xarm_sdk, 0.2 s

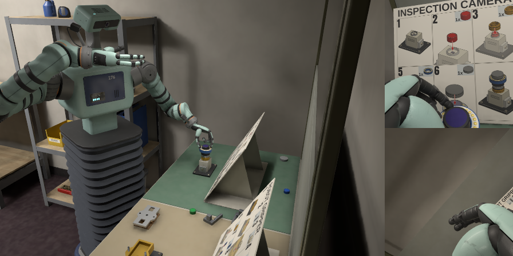R 490 -93 1446, -10 99 5, 97 10 -22, 81, tips 13 -10 103, 18 89 104, 3 90 105. L 397 310 976, 51 -33 -80, -56 -83 -1, 24, tips 14 -14 104, 14 -65 106, 5 -36 62. Base. Camera 1325 -565 1589, -70 60 -38, 65 76 0
right.set_servo_cartesian([489.9, -92.9, 1446.0, -78.1, -76.8, -6.1])
right.set_gripper_position(850)
right.move_thumb(12.6, -10.3, 103.3)
right.move_index(17.8, 89.0, 104.3)
right.move_middle(3.4, 89.6, 105.3)
left.set_servo_cartesian([396.8, 310.3, 975.6, -179.1, -37.2, -34.6])
left.set_gripper_position(252)
left.move_thumb(14.4, -14.0, 104.2)
left.move_index(13.5, -64.9, 105.6)
left.move_middle(5.4, -36.3, 62.4)
base.move(0.0, 0.0, 0.0)

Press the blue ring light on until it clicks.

right.set_servo_cartesian([490.7, -92.6, 1446.0, -78.2, -76.8, -6.0])
left.set_servo_cartesian([398.2, 309.7, 965.8, -179.7, -36.8, -34.3])
left.set_gripper_position(268)
left.move_thumb(11.1, -12.8, 104.3)
left.move_index(12.6, -65.3, 105.8)
left.move_middle(4.6, -36.3, 62.5)
